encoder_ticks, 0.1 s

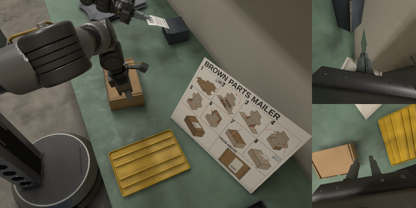R joints 115 11 -128 104 -53 7 -1, 547 -123 178, 17 0 -98, 1 -100 0, 30. L joints 57 55 -81 93 7 -11 -9, 704 297 173, 87 -44 -23, 27 2 96, 0. Torso joints 816. Base. Camera 520 -661 899, 13 54 -83, 97 -23 0
3355,2174,593,3228,1446,2123,2037,30,2698,2674,1125,3109,2130,1927,1940,0,816,0,0,2048

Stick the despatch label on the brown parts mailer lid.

3353,2164,595,3214,1445,2128,2035,30,2663,2670,1111,3228,2189,1826,1886,0,815,0,0,2048
